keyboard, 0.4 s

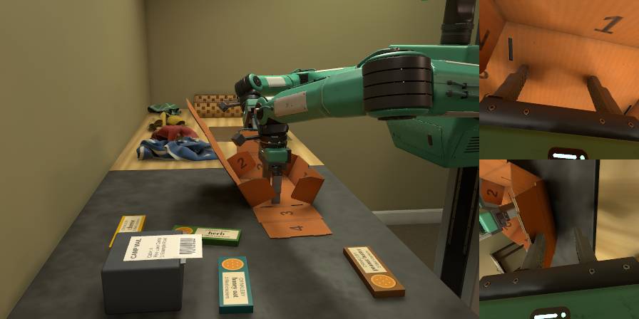R 52 296 1215, 11 72 -69, -11 70 71, 41. L 81 367 966, -1 100 0, -17 0 99, 90. Base. Camera 382, 0 28 96, 100 0 0

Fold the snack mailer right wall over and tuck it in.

R> a2 r4 s53 k12 l2 z41
